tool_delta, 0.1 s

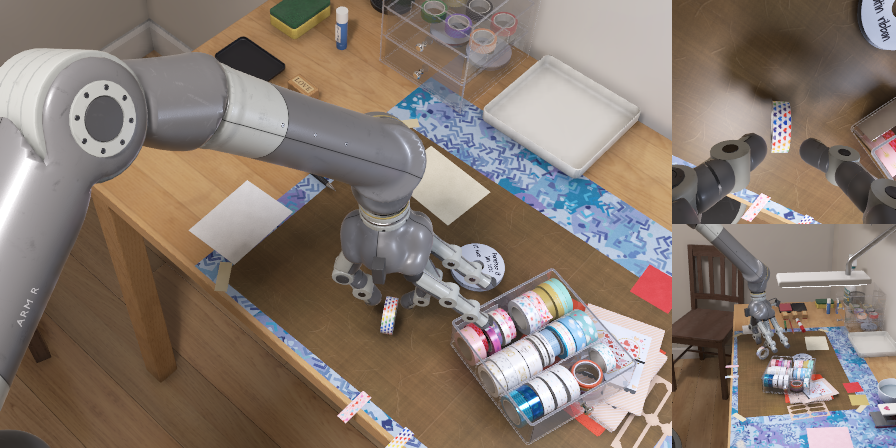R 80 1091 691, 9 100 -2, 98 -9 -19, 25, tips 0 -26 176, 30 123 159, 0 23 178, -30 124 157. Camera 1170, 1 80 60, 100 -1 0

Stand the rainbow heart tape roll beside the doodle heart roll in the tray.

R500500502500500500501t500500500i500502498m500500500r500500500
